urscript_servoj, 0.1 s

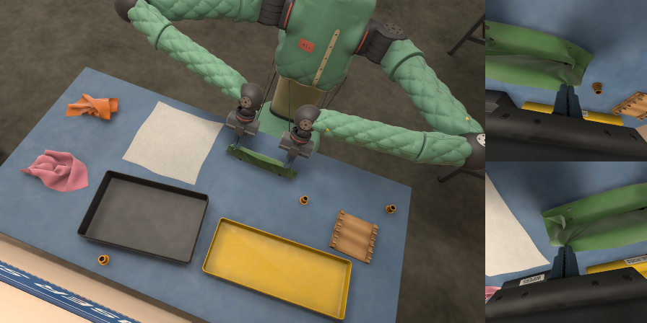R joints 109 49 -108 131 -105 76 -95, 645 -154 105, 36 0 -93, 1 100 0, 2. L joints 101 37 -99 127 74 -83 91, 650 46 106, 37 0 -93, 1 100 0, 2. Torso joints 549. Base. Camera 1199 -26 1089, -45 -8 -89, -35 93 9
servoj([1.9072, 0.8584, -1.8898, 2.2913, -1.8311, 1.3333, -1.6601]) # right
rq_move(250) # right
servoj([1.7655, 0.6533, -1.7234, 2.2180, 1.2866, -1.4474, 1.5840]) # left
rq_move(250) # left
set_torso([0.549])
set_base([0.000, 0.000, 0.0000])

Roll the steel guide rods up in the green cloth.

servoj([1.9080, 0.8633, -1.8941, 2.3285, -1.8688, 1.3462, -1.6244]) # right
rq_move(251) # right
servoj([1.7682, 0.6549, -1.7304, 2.2548, 1.2543, -1.4552, 1.6207]) # left
rq_move(253) # left
set_torso([0.548])
set_base([0.000, 0.000, -0.0001])
